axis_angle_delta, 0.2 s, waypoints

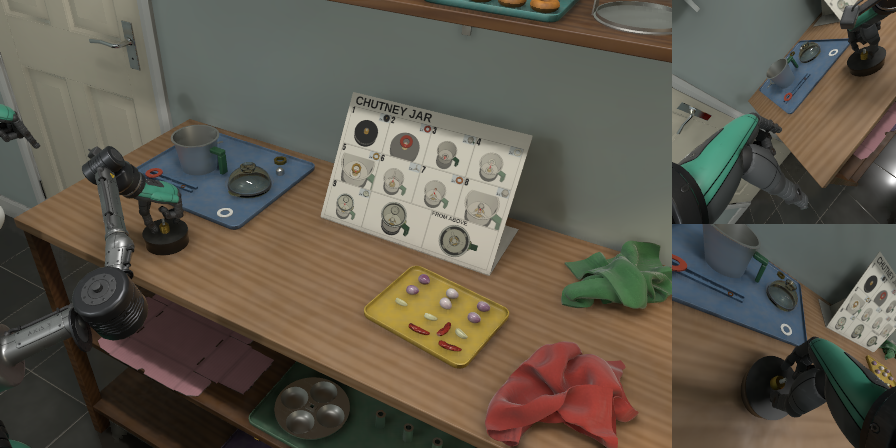R 633 -3 52, 0 1 -100, 100 0 0, 22, tips 15 21 124, 15 72 125, 6 44 74, -10 40 66, -21 39 59. L 422 294 178, 0 0 -100, -100 -1 0, 71, tips 15 12 123, 15 -104 124, 6 -43 74, -10 -40 66, -21 -39 60. Base. Camera 215 -1148 878, 50 64 -58, 78 -62 0

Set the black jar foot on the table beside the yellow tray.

right position: 0.0 0.0 -0.5; thumb: 0.0 0.0 0.0; index: 0.0 0.0 0.0; middle: 0.0 -0.1 0.0; ring: 0.0 0.0 0.0; little: 0.0 0.0 0.0
left gripper: 7.1; thumb: 0.0 0.0 0.0; index: 0.0 -0.1 0.0; middle: 0.0 0.0 0.0; ring: 0.0 -0.1 0.0; little: 0.1 0.0 0.1
